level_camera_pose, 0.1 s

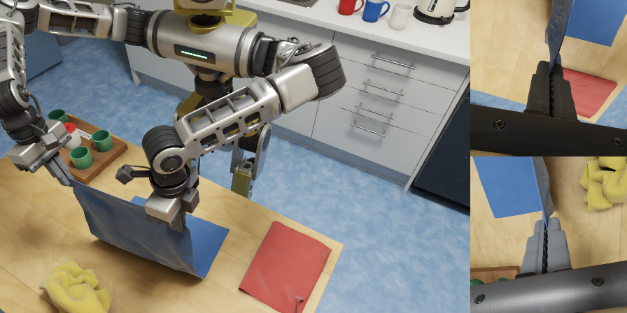R -368 613 514, 24 96 -10, -40 0 -92, 2. L -107 614 400, 0 100 0, 39 0 92, 2. Base. Camera 1691, 1 72 69, 100 -1 0
R408653378524596490460500408002 L473653350500600500539500592002 B500500500

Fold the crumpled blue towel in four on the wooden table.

R407659375524596489460500408000 L472659347500600500539500592000
